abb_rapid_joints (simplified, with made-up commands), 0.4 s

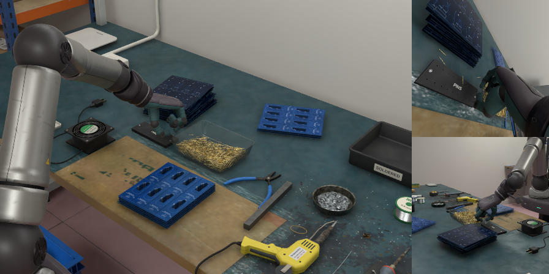R joints -33 42 -4 80 -53 46 66, 639 191 21, 2 -35 -94, 99 -14 7, 4, tips 17 33 106, 18 61 108, 7 43 75, -10 40 66, -21 39 60. Torso joints 474. Base. Camera -263 -746 821, 63 57 -53, 67 -74 -1
MoveAbsJ [-32.6,42.0,-4.3,80.3,-53.0,46.4,66.2], v10, fine, tool0;
g_MoveTo 4.3;
Set_thumb [17.2,33.0,106.5];
Set_index [18.1,61.3,108.3];
Set_middle [6.6,43.3,74.6];
Set_ring [-9.8,40.2,65.8];
Set_little [-21.5,39.2,59.5];
Set_torso [474.3];
Set_base [0.0,0.0,0.0];

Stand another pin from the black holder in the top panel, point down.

MoveAbsJ [-32.7,42.7,-4.4,79.9,-53.1,46.1,66.5], v20, fine, tool0;
Set_thumb [17.9,32.3,106.6];
Set_index [18.1,61.1,108.3];
Set_middle [6.5,43.3,74.7];
Set_ring [-10.0,40.2,65.1];
Set_little [-21.0,38.6,58.7];
Set_base [-0.2,0.0,0.0];
